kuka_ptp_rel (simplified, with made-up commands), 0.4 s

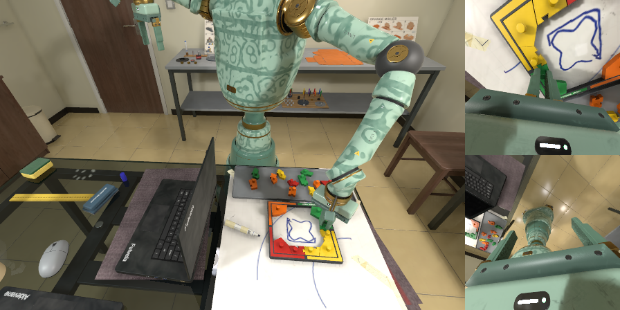R joints 121 39 -98 114 -103 110 -141, 386 -144 1207, 0 0 -100, 0 -100 0, 110. L joints 36 81 -87 81 99 -40 15, 256 575 778, 1 0 -100, 7 -100 0, 11. Torso joints 408. Base. Camera 734 708 1390, -49 -60 -63, -76 65 -3

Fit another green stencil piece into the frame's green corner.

R: PTP_REL {A1 -0.01, A2 -0.06, A3 -0.01, A4 -0.06, A5 0.00, A6 0.00, A7 0.00}
L: PTP_REL {A1 -0.11, A2 -0.49, A3 0.01, A4 -0.61, A5 0.15, A6 0.12, A7 -0.27}
L: GRIP(6.6)
